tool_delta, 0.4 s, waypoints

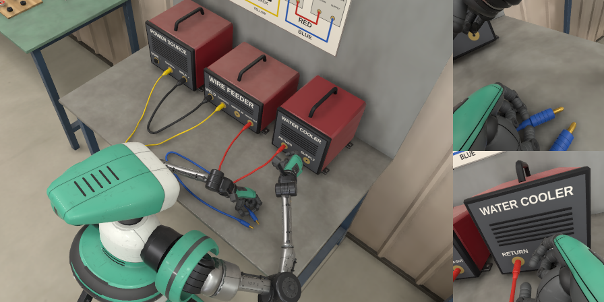R 234 1295 977, -36 58 73, 84 -14 53, 14, tips 17 27 106, 17 67 108, 6 44 74, -10 40 66, -22 40 59. L 116 1402 788, 19 91 -38, -88 -2 -48, 1, tips 18 -35 106, 19 -58 107, 7 -43 66, -10 -40 59, -21 -40 53. Base. Camera 1398, 1 79 61, 100 -2 0

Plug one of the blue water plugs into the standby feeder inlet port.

R500500500500500500501t500500500i500500500m500500500r500500500l500500499 L504502482504502491499t500496498i501505498m500499496r500499498l500499499 B500500500
